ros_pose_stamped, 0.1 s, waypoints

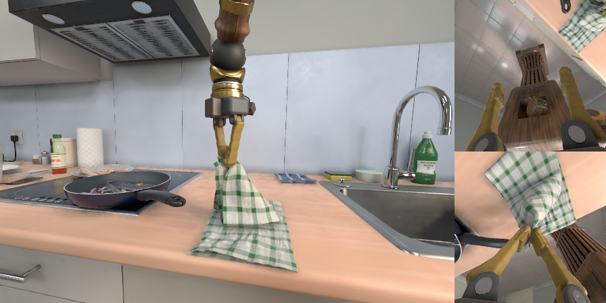R 443 -316 1048, -1 -1 -100, -99 13 1, 2. L 361 -48 1242, 0 1 -100, 0 -100 -1, 100. Camera 157 -61 1098, 74 -66 -9, -67 -75 1
right_pose: {position: {x: 0.4427, y: -0.3162, z: 1.0484}, orientation: {x: 0.659, y: -0.752, z: 0.000, w: 0.005}}
right_gripper: {position: 0.0019}
left_pose: {position: {x: 0.3607, y: -0.0480, z: 1.2423}, orientation: {x: -1.000, y: 0.000, z: 0.000, w: 0.003}}
left_gripper: {position: 0.1000}

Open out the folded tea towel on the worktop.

right_pose: {position: {x: 0.4186, y: -0.2682, z: 0.9884}, orientation: {x: 0.657, y: -0.754, z: 0.000, w: 0.004}}
right_gripper: {position: 0.0000}
left_pose: {position: {x: 0.3606, y: -0.0485, z: 1.2431}, orientation: {x: -1.000, y: 0.000, z: -0.001, w: 0.003}}
